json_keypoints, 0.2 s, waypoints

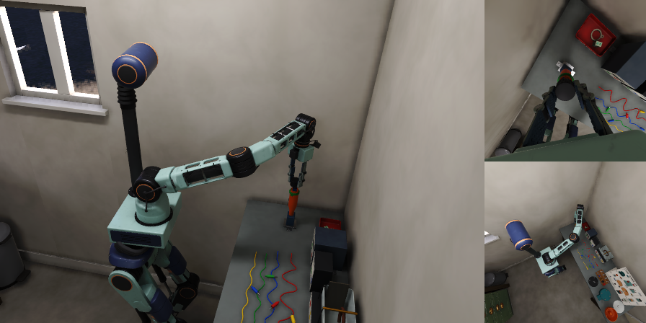R 592 279 257, -2 -1 -100, 72 -69 -1, 41. Base. Camera 473 -1111 1186, -8 85 -52, 99 12 4
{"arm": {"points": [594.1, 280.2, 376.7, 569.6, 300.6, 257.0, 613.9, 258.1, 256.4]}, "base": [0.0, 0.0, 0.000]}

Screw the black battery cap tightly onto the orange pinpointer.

{"arm": {"points": [594.8, 279.4, 371.7, 575.0, 296.6, 251.7, 612.7, 260.5, 251.7]}, "base": [-0.1, -0.1, 0.000]}
